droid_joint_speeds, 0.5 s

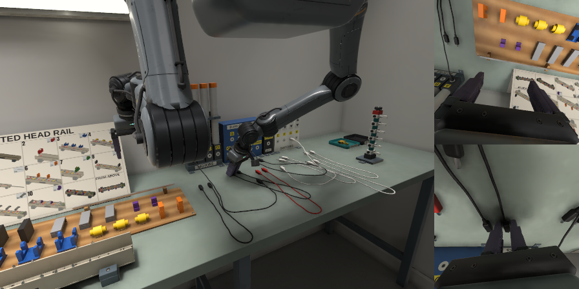R joints 15 32 -73 93 -3 -51 59, 360 -80 18, 41 16 -90, -36 93 0, 20. L joints -26 0 0 132 34 -91 -33, 314 290 203, 25 0 -97, 0 100 0, 94. Torso joints 618. Base. Camera -411 326 428, 87 -39 -31, -42 -91 -5

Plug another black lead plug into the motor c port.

[0.00, 0.00, 0.00, 0.01, 0.00, 0.00, 0.00, 1.00, 0.00, 0.00, 0.00, 0.00, 0.00, 0.00, 0.00, 0.00, 0.000, 0.000, 0.000, 0.000]
